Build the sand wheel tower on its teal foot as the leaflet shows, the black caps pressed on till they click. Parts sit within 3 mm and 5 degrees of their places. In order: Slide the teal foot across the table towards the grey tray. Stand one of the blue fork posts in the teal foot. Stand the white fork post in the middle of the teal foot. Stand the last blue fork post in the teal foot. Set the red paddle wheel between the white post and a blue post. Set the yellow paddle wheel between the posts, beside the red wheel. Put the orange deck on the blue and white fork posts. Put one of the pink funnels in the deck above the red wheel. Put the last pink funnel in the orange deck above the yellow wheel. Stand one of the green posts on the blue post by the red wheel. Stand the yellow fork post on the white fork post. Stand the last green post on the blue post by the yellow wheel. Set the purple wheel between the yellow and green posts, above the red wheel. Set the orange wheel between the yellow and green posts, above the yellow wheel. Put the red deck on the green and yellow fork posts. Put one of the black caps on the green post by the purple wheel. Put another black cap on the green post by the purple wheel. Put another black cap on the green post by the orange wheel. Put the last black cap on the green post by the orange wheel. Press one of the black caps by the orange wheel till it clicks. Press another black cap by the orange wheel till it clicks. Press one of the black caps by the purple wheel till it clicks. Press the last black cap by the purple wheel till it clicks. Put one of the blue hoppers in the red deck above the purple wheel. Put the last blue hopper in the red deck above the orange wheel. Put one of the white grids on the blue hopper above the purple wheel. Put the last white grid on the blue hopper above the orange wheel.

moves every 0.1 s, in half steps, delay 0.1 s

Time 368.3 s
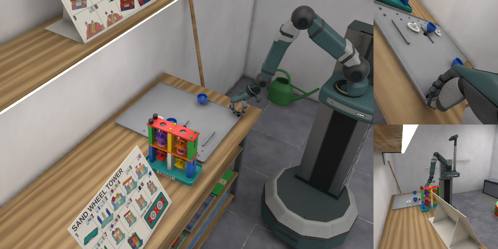C541 R578822650507600498403507524015t516526625i522556626m504557626e630684641

Rt500513497i499496498
R496488497t500511498
R491468495501498502500t501511497m500497498
R481452487500496500500t501509498
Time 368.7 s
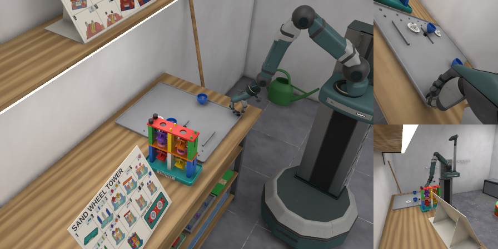C541 R578821650507600498403507524013t515530625i521557625m504558626e630683641

R464444471500492500500t501508498m500496498
R446442455500488500500
R435442442500486500500t500508498
R433440434500484500500
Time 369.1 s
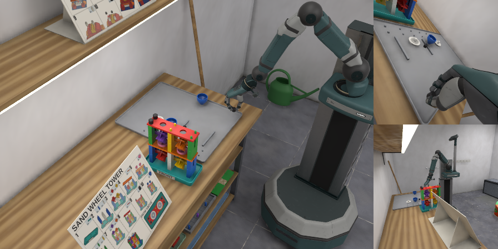C541 R567808641507600499402507516013t516530624i521557625m504558625e635676635

R434440430500484500500
R436442426498486501500
R439444423498486501500
R441442422498486501500
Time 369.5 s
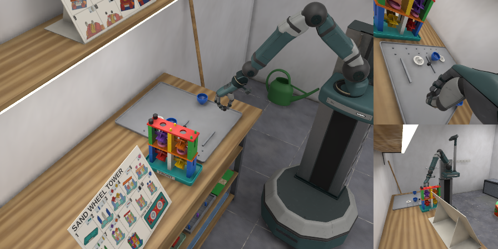C541 R555797629507600499400507506013t515530624i521557625m504558625e637674629

R444442418500486500500
R447444417500486500500
R451446415498486501500
R454446411498486501500
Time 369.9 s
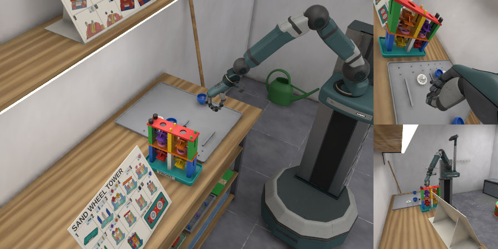C541 R544785612508600499400508495013t515530624i521557625m504558625e637674622

R457446410498486501500
R459448409498486501500
R463448407500486500500
R466446405500486500500
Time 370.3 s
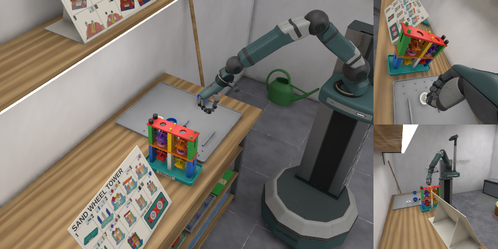C541 R533772591508600500402508484013t515530624i521557625m504558625e635677614

R469448406498488501500
R473448405498488501500
R474450402498488501500
R478452402500488500500
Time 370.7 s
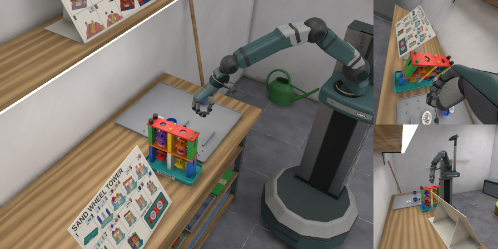C541 R527761571508600500404508475013t515530624i521557625m504558625e632683606

R482454407500488500500
R487460420498490501500
R491470440498492501500
R495482462
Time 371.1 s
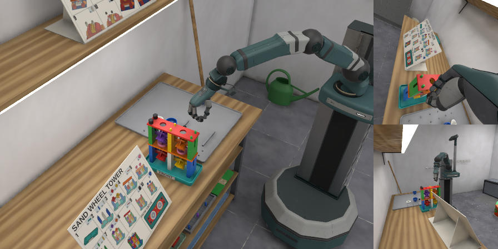C541 R524753556508600500406508468013t515530624i521557625m504558625e629689600

R499492483
hold
hold
hold
R491504491499500503500
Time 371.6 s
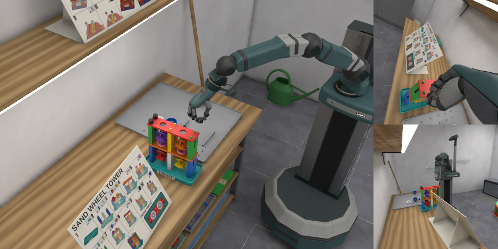C541 R524751552508600500406507467013t515530624i521557625m504558625e628692598

R482510484497500504500
R478522482497500504500
R479532483497500504500
R486528489497500504500
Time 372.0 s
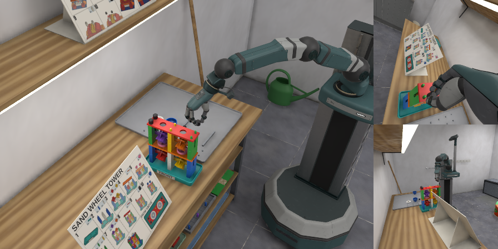C541 R521754550506600499406505467013t515530624i521557625m504558625e626697597

R494520496
R500514500
R500508500
Rt499507498i500494498
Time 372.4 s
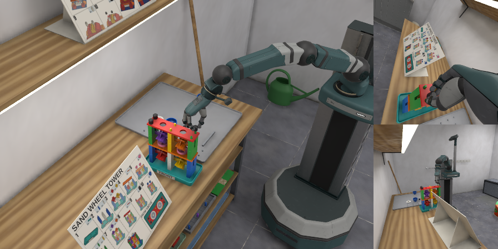C541 R519759548505600498406504467013t515530624i521557625m504558625e624700596

hold
hold
R503500505
R504502509
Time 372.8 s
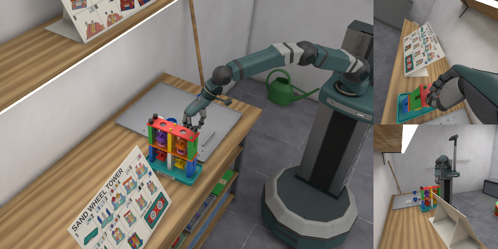C541 R519759548505600498406504467013t514529624i521556625m504558625e625699596

R503504507
R499506503
R498510501500500500500t502508499i499496499
R500514500
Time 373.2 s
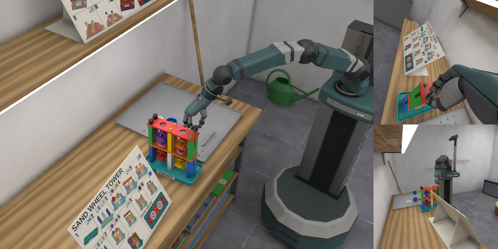C541 R519760549504600498406503467013t514529624i521556625m504558625e625698596

R500518500
R500516500
R500510500
hold
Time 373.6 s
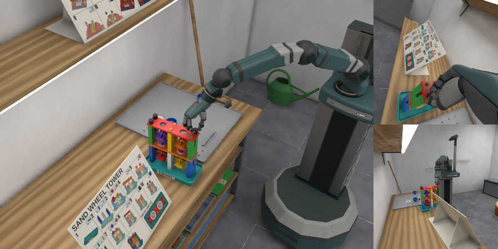C541 R519763549504600498406504467013t515529625i521557626m504558625e625699596

hold
R500502500
hold
R500504500
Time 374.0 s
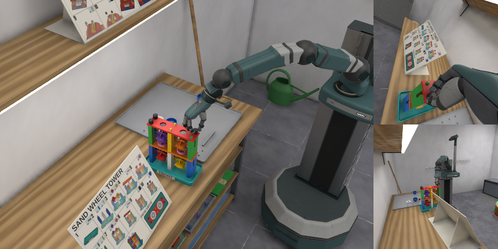C541 R519763549504600498406503467013t515529625i521557626m504558625e625699596

hold
Rt501509498i500494498
Rt501510497
Rt501511497i500493497
Rt500508498i499495498
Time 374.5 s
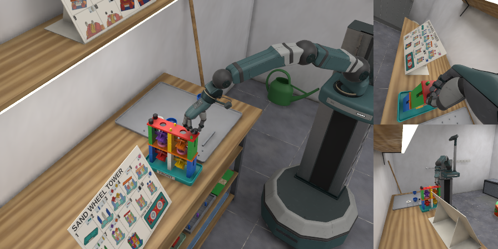C541 R519763549504600498406503467013t515530625i521556626m504558625e625699596

Rt500502500i500498500m500499500
Rt500498500i500501500m500501500
Rt500497500i500503500m500503500
Rt500495500i500505500m500505500
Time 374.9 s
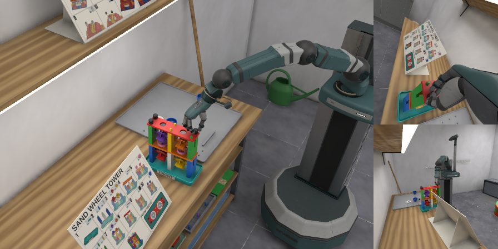C541 R519764549504600498406503467016t515527625i521558625m504559625e625699596

hold
Rt501500500i500506500m500504500
Rt500503500
R500496500
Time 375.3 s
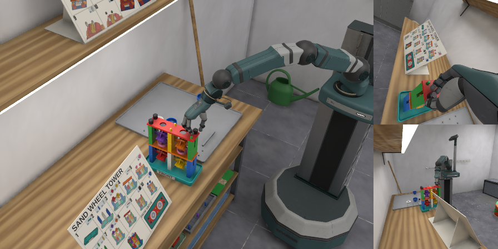C541 R519764549504600498406503467024t515525625i521563626m504564625e625699596

R500478500t500503500i500501500
R503460501
R513454505
R528462513
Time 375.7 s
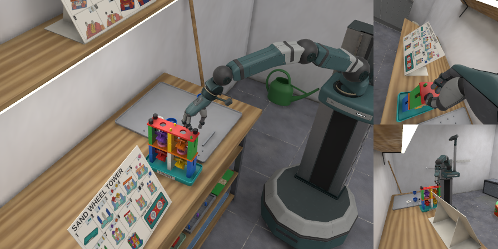C541 R520757550504600498406503467022t515528625i521565625m504564625e626696597

R556476524
R582490534
R599498542
R603500544500502500500
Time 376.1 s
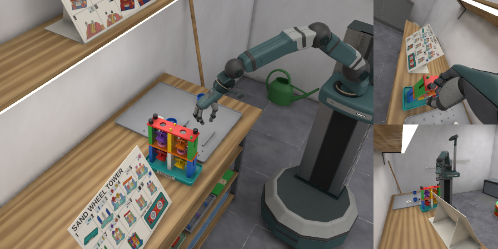C541 R536754556503600498406503467021t515529625i521565625m504565625e639677602

R599502550
R591502561501504497500
R563502581501510497500
R529502599500516500500
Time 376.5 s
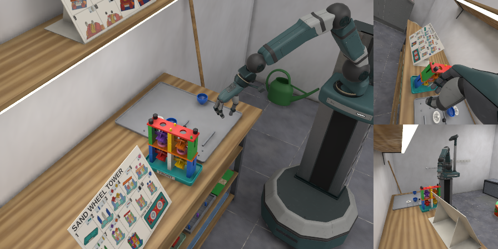C541 R554754569503600497404502471021t515529625i521565625m504564625e654663610

R499502609500520500500
R480502611500522500500
R474500614501522502500
R475500616501522502500
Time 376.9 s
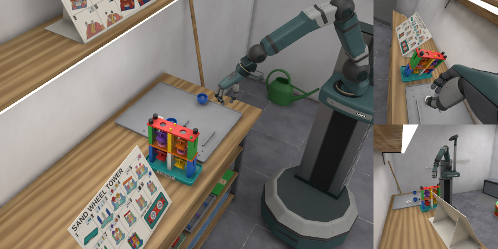C541 R552755589502600496401501484021t515529625i521565625m504565625e656661615

R480500618501522502500
R485500618501522502500
R491500617502520504500
R496500617502520504500
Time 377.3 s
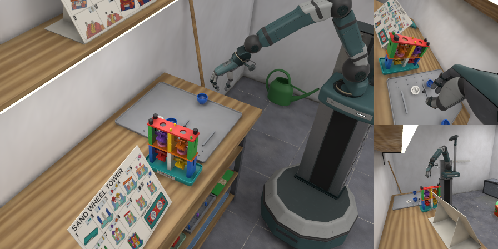C541 R548754616499600496400499502021t515529625i521565625m504565625e655660624

R500500617501522502500
R503500618501522502500
R509500617502522504500
R515500617502522504500
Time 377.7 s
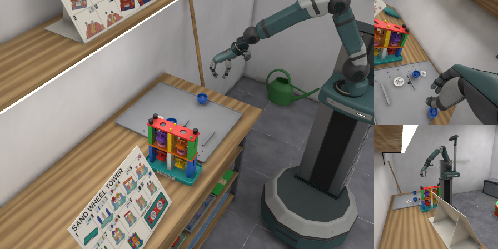C541 R549755639497600497402497518021t515529625i521565625m504565625e656660630

R520500617501522502500
R523500615501522502500
R527500613502522504500
R532498613502522504500
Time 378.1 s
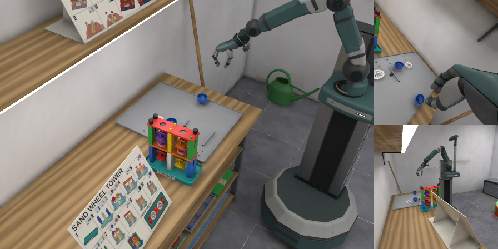C541 R553755663494600498406495534021t515529625i521565625m504565625e658660636

R538500613503520501500
R541500611503520501500
R547500608501522502500
R550500607502522504500
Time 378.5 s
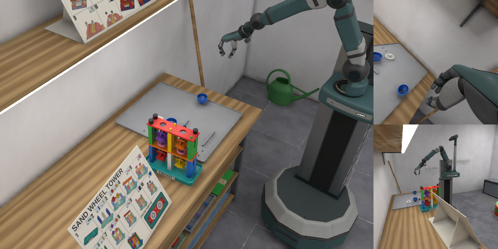C541 R560755683493600499411494546021t515529625i521565625m504565625e660660641

R555500602504522503500
R559500601503522501500
R562500599503522501500
R566500597503522501500
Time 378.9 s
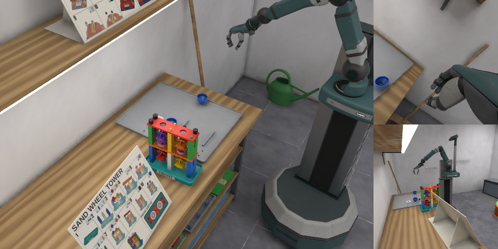C541 R573755706491600502421491561021t515529625i521565625m504565625e665659647

R571500595503522501500
R576500590503522501500
R579500587503522501500
R580500586503522501500
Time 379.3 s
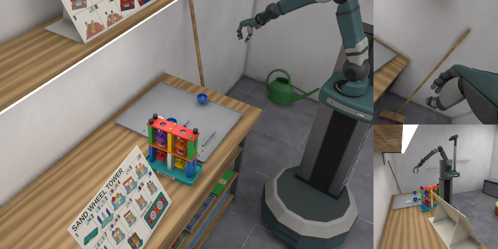C541 R588755725490599505432490573021t515529625i521565625m504565625e669659652

R582500581503520501500
R580500571503520501500
R563500554503516501500
R547500538502510499500
